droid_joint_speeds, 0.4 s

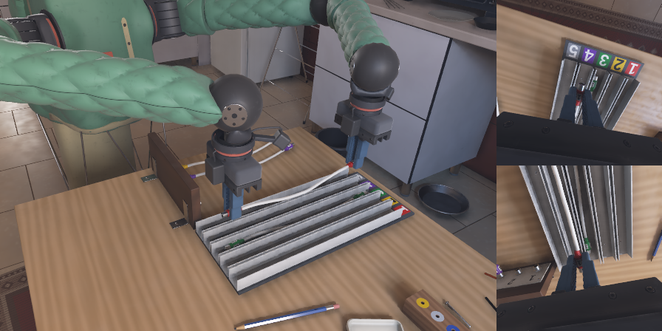R joints 112 34 -113 89 -71 81 -27, 865 -164 87, -1 0 -100, 97 -22 -1, 11. L joints 102 30 -99 79 101 -90 -52, 919 138 88, -1 0 -100, 98 -18 -1, 11. Torso joints 453. Camera 1295 -545 565, -60 58 -55, 69 73 2

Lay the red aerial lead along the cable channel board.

[-0.13, -0.14, 0.04, -0.49, 0.00, 0.07, -0.32, 1.00, -0.09, -0.37, 0.04, -0.71, -0.03, -0.05, -0.42, 1.00, 0.001]
